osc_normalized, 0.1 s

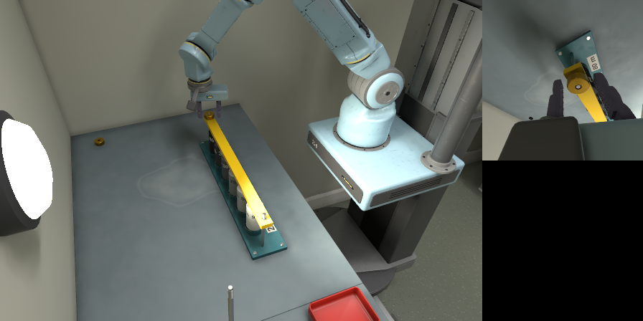R 495 -199 129, 1 -1 -100, -96 29 -1, 43. Camera 710 698 736, -27 -71 -65, -94 35 0

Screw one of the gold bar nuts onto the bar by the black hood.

[-0.004, 0.031, 0.003, 0.006, -0.003, 0.340, -0.20]
